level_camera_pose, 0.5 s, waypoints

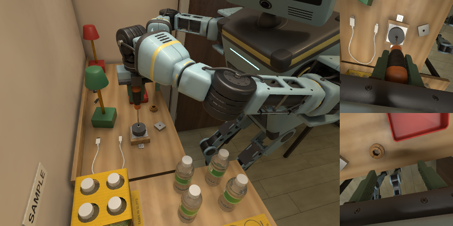R -35 509 773, 0 100 0, -24 0 97, 78. L -92 416 533, 0 100 0, 97 0 26, 29. Base. Camera 631, 5 67 74, 100 -7 0
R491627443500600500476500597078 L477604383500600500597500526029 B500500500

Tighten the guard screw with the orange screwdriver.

L477605383500600500566500425000
